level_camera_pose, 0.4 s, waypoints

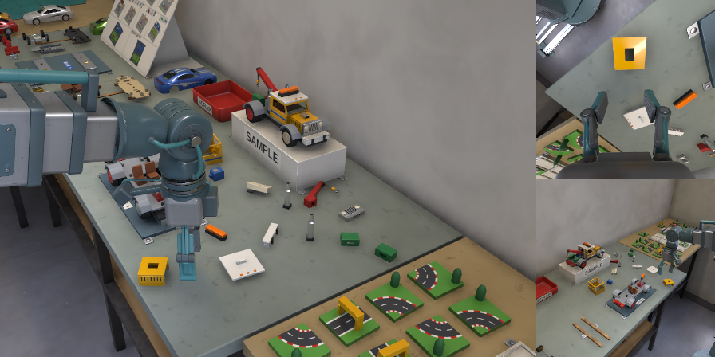R -116 574 684, 0 100 -1, -1 1 100, 58. Base. Camera 620, 1 53 85, 100 -1 0
R471643421500600499499501600058 B500500500

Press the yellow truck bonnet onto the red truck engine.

R467643421494600499500501600058
